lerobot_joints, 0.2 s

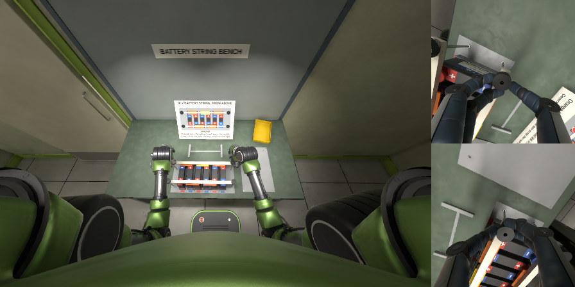R joints -14 -11 111 11 -61 163, 447 -115 1010, 0 0 -100, -87 -49 0, 15, tips 0 -16 144, 12 10 145, -12 22 146. L joints 4 -12 112 -11 -62 -163, 453 263 1010, -1 -1 -100, 94 34 -1, 14, tips 0 17 144, 12 -23 148, -12 -4 143. Torso joints 845. Base. Head 0 60. Camera 103 -6 1834, 50 0 -87, 0 -100 0
{"right_j1.pos": -14.0, "right_j2.pos": -10.9, "right_j3.pos": 111.0, "right_j4.pos": 10.8, "right_j5.pos": -61.2, "right_j6.pos": 162.9, "right_grip.pos": 12, "right_thumb_x.pos": 0.0, "right_thumb_y.pos": -16.3, "right_thumb_z.pos": 143.6, "right_index_x.pos": 11.5, "right_index_y.pos": 9.7, "right_index_z.pos": 144.5, "right_middle_x.pos": -11.5, "right_middle_y.pos": 22.2, "right_middle_z.pos": 146.4, "left_j1.pos": 4.4, "left_j2.pos": -11.7, "left_j3.pos": 111.7, "left_j4.pos": -10.6, "left_j5.pos": -61.7, "left_j6.pos": -162.6, "left_grip.pos": 11, "left_thumb_x.pos": 0.0, "left_thumb_y.pos": 17.1, "left_thumb_z.pos": 143.8, "left_index_x.pos": 11.5, "left_index_y.pos": -23.0, "left_index_z.pos": 147.6, "left_middle_x.pos": -11.5, "left_middle_y.pos": -4.1, "left_middle_z.pos": 143.4, "t1.pos": 845.2, "forward.pos": 0.0, "left.pos": 0.0, "turn_left.pos": 0.0, "pan.pos": -0.1, "tilt.pos": 60.0}

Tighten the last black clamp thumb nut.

{"right_j1.pos": -14.8, "right_j2.pos": -11.2, "right_j3.pos": 111.3, "right_j4.pos": 10.2, "right_j5.pos": -61.0, "right_j6.pos": 164.1, "right_grip.pos": 0, "right_thumb_x.pos": 0.0, "right_thumb_y.pos": 0.1, "right_thumb_z.pos": 136.5, "right_index_x.pos": 11.5, "right_index_y.pos": 8.8, "right_index_z.pos": 144.2, "right_middle_x.pos": -11.5, "right_middle_y.pos": -2.2, "right_middle_z.pos": 136.5, "left_j1.pos": 4.0, "left_j2.pos": -11.8, "left_j3.pos": 112.1, "left_j4.pos": -15.1, "left_j5.pos": -63.3, "left_j6.pos": -156.4, "left_grip.pos": 14, "left_thumb_x.pos": 0.0, "left_thumb_y.pos": 19.6, "left_thumb_z.pos": 143.8, "left_index_x.pos": 11.5, "left_index_y.pos": -25.6, "left_index_z.pos": 147.6, "left_middle_x.pos": -11.5, "left_middle_y.pos": -7.1, "left_middle_z.pos": 143.4, "t1.pos": 845.3, "forward.pos": 0.1, "left.pos": 0.1, "turn_left.pos": 0.0, "pan.pos": -0.1, "tilt.pos": 60.0}
